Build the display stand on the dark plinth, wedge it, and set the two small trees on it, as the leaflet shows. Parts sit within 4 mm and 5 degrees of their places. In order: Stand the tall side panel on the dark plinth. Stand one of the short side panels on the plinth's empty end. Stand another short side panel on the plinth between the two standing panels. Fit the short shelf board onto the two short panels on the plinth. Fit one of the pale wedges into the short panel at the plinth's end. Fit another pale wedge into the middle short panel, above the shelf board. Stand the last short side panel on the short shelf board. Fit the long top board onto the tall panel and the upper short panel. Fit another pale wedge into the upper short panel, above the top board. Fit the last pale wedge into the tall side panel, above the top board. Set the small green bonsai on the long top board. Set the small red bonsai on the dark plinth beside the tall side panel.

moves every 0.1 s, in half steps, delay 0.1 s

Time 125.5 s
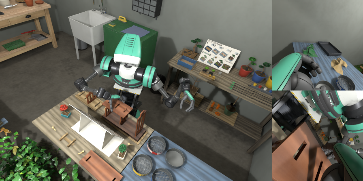C544 R488778483535589472557503582096t513480620i520613620m504611622r487606621l472602604e408766528 L612737451454560435426514565029t515476624i521431625m504431625r488431622l472428609e612794519

L488494511506532481500e529474520
L485498512506534481500e523478518
L483504513506536483500e518482514
L482506515505536485500e518484516
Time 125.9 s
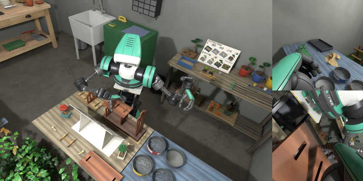C544 R488777483535589472557503582096t513480620i520613620m504611622r487606621l472602604e408766528 L609736453449569448443519580029t515476624i521431625m504431625r488431622l472428609e617789522

L480510515503536484500e515490513
L476512515502536486500e512492515
L473516517502536488500e509496518
L470520520502536488500e506500515
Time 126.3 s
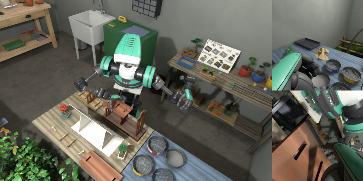C544 R488778483535589472557503582096t513480620i520613620m504611622r487606621l472602604e408766528 L605738457446576464468521592029t515476624i521431625m504431625r488431622l472428609e620787525

L468524521499538489500e501508515
L464528520498538493500e500512519
L461532521497538495500e494518517
L458538524497538495500e488526511
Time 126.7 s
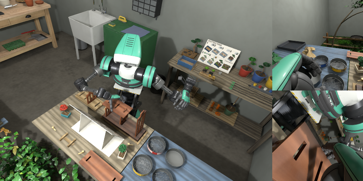C544 R488777483535589472557503582096t513480620i520613620m504611622r487606621l472602604e408766528 L598743461445580478495523597029t515476624i521431625m504431625r488431622l472428609e621788529

L454542525494540498500e489528522
L450546524494540500500e487532527
L447552527492538504500e475542523
L444558530492538506500e462552519
